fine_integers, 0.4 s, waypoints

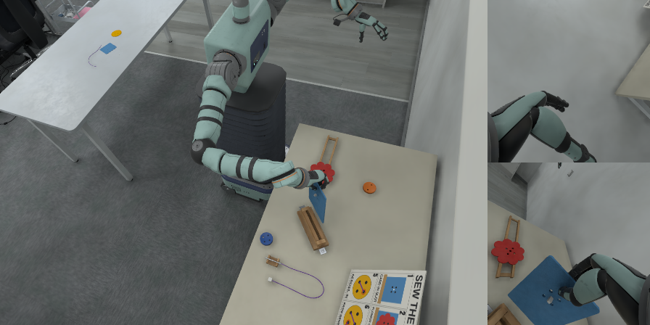R 482 -469 226, 17 1 -99, 70 70 13, 0, tips 13 34 103, 17 46 104, 3 46 103. L 499 237 300, 41 -9 -91, -89 19 -42, 81, tips 13 10 103, 18 -89 104, 3 -90 105. Base. Camera 549 -959 1149, -31 45 -84, 91 40 -12
48195,-46911,22570,11500,27559,1137,0,1266,3371,10327,1690,4584,10391,323,4576,10283,49912,23729,30043,-17760,22033,-4902,8060,1278,1029,10333,1783,-8900,10427,341,-8951,10525,0,0,0

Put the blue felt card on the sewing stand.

48773,-51161,21144,11396,27555,1053,0,1166,4471,9927,1690,4084,10191,352,4214,10120,49885,23727,30052,-17770,22034,-4917,8060,1268,1025,10334,1784,-8896,10429,341,-8945,10527,8,11,0
